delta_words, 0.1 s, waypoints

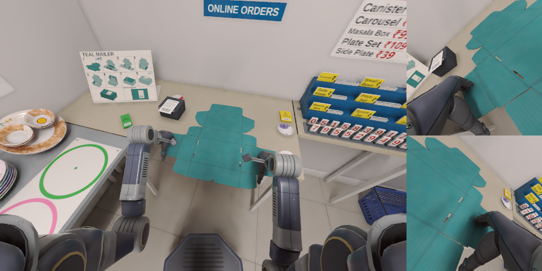R 248 598 305, -1 100 -8, 26 8 96, 96, tips 15 -12 123, 21 106 124, 4 106 125, -13 107 122, -28 104 102. L -170 598 416, -2 100 -7, -26 -7 -96, 96, tips 15 12 123, 21 -106 124, 4 -105 126, -13 -107 122, -28 -104 102. Base. Head 0 50. Camera 1470, 0 77 64, 100 0 0

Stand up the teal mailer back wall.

R right 3 up 3 away 3 tipaway 0 close 1t500506501i500494501m501494501r500493500l500495503 L right 5 up 2 near 2 tipnear 1t500500500m498498500 B500500500 E501499
